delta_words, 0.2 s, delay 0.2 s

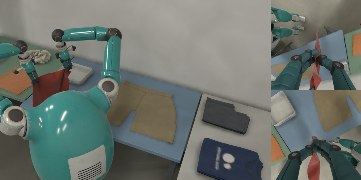R -325 974 1468, 13 98 13, 68 1 -73, 0, tips 0 -4 146, 12 0 146, -12 4 148. L -482 979 1322, 15 98 13, -68 0 73, 0, tips 0 5 146, 12 -1 147, -12 -3 148. Base. Camera 2093, 5 60 80, 100 -9 0

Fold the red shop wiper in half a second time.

R right 9 down 1 away 10 tipaway 1 ccw 3t500515492i500491495m500486493 L right 18 down 1 ccw 4 tipleft 1t500486492i500511495m500513494 B500500500
